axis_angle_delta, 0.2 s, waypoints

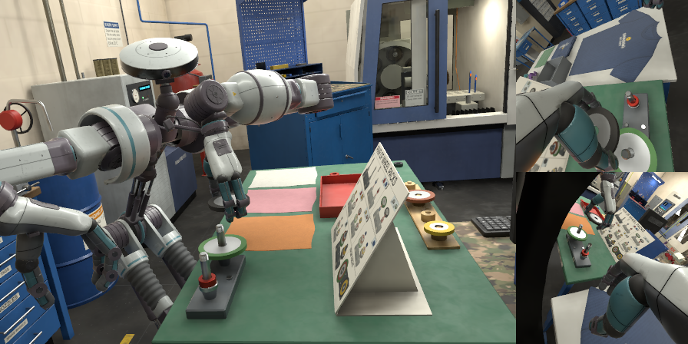R 583 -656 227, 0 -1 -100, 32 95 -1, 58, tips 21 18 154, 30 97 155, 6 97 155. L 552 -242 203, -17 14 -97, -86 46 22, 75, tips 22 -4 154, 30 -101 154, 5 -99 154. Base. Camera 1184 -946 546, -57 77 -28, 82 57 -11

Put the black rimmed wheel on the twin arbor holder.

right position: 0.0 0.0 0.0; rotation: 0.94 -0.30 -0.18 0.1; gripper: 5.9; thumb: 0.0 0.0 0.0; index: 0.0 0.0 0.0; middle: 0.0 0.0 0.0
left position: 0.4 -3.8 -0.6; rotation: -0.60 -0.80 0.04 0.4; gripper: 6.0; thumb: 0.1 -2.2 0.0; index: 0.0 1.5 -0.1; middle: 0.1 0.4 -0.1
base: 0.0 0.0 0.0
